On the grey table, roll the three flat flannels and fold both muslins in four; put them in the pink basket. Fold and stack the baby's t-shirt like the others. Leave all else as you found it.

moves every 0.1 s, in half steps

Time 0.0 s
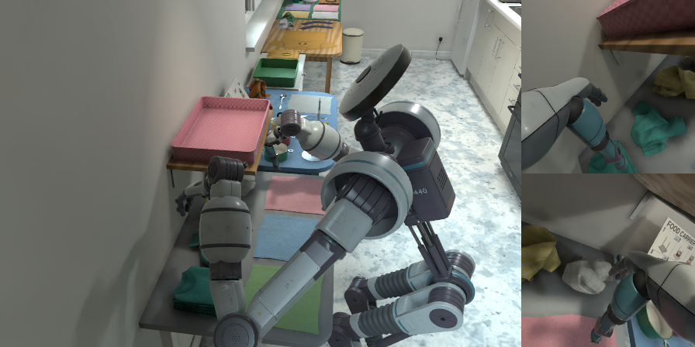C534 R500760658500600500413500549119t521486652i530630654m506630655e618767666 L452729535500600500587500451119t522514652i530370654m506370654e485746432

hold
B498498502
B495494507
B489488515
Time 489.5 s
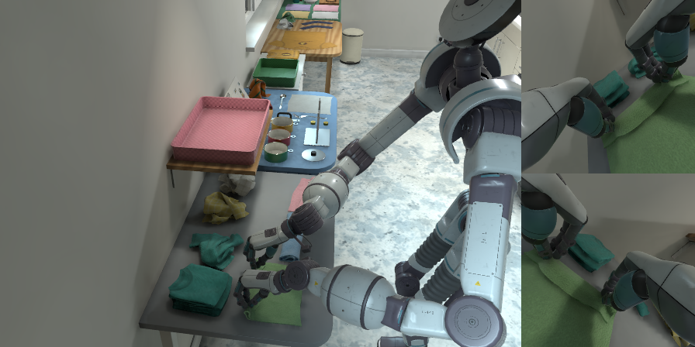C534 R494776526472596504404472496000t522550654i530563654m505563656e593732627 L489777488472596504591528470000t522452654i531435655m506437655e619707410

L498500500500500502500
hold
hold
hold
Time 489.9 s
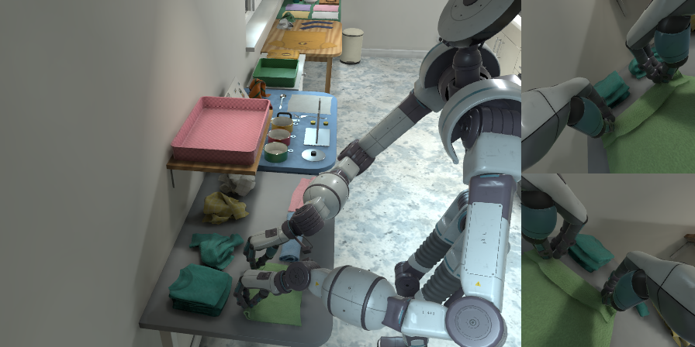C534 R494776526471596504404471496000t522550654i530563654m505563656e593732627 L489777488471596504591529470000t522452654i531435655m506437655e619707410

R502498500
L502500500
hold
hold
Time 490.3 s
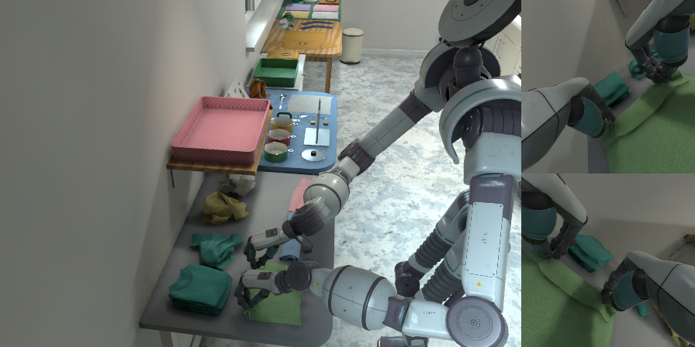C534 R494776526471596504404471496000t522550654i530563654m505563656e593732627 L489777488471596504591529470000t522452654i531435655m506437655e619707410

hold
hold
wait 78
R504492500503500514500 L502492500501500514500
R508486499504500526500 L508486499504500526500
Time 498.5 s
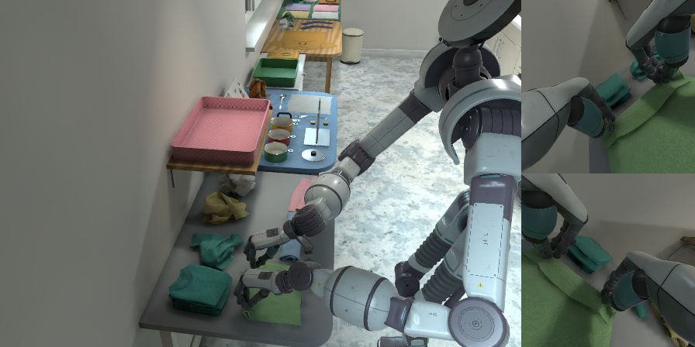C534 R494775526466594505406466496000t522550654i530563654m505563656e593732627 L489775488466594505589534470000t522452654i531435655m506437655e621708411

R518486497504498530500e519510511 L518490499504500530500
R520488497504500528500e517508509 L520490497504500528500
R520494497504500526500 L520496497504500526500
R520502497504500524500 L520500497504500526500
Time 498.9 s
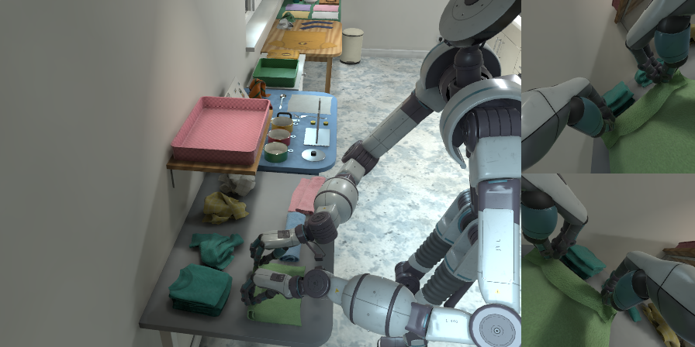C534 R497773526449586507414449495000t522550654i530563654m505563656e597734629 L492773487449586508581551471000t522450654i530437654m506436655e636718416

R522502496504500522500 L524502496504500524500
R524502496503500520500 L526502496501500520500
R526504498503500518500 L528504498501500518500i499506498
R524504498503500518500 L526506498501498516500
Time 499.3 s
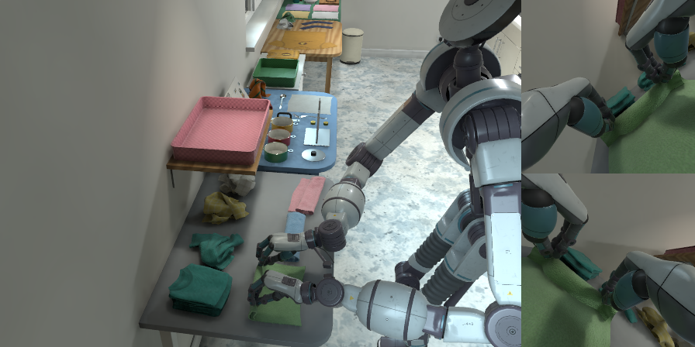C534 R502772525438578509422438493000t522550654i530563655m505563656e602737629 L496773487438578509573562472000t522450654i530437655m506436655e650728425

R516504497 L518508497501498510500
hold
R498500500 L498500498500500502500
hold
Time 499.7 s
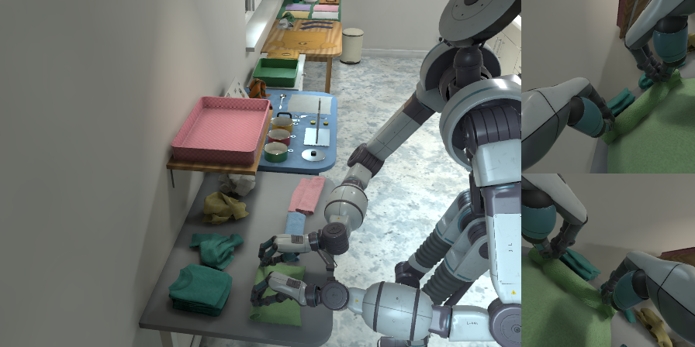C534 R503773525435576509424436493000t522550654i530563655m505563656e603738629 L498773486435576509571564472000t522450654i530437655m506436655e656731431

hold
hold
hold
L500500502
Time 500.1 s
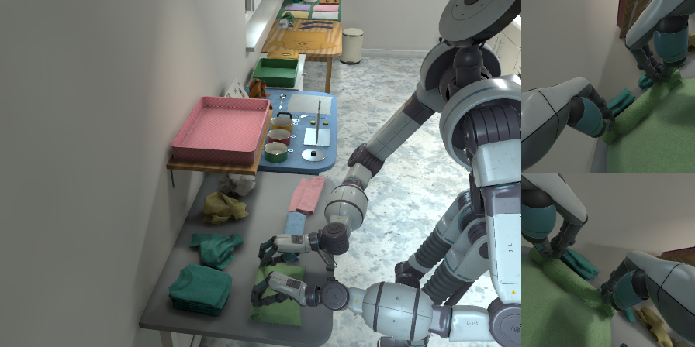C534 R503773525435576509424436493000t522550654i530563655m505563656e603738629 L498773486435576509571564472000t522450654i530437655m506436655e656732431

hold
hold
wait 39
R506502498500500502500 L506502500
R514506497e502502500 L514506497500500502500
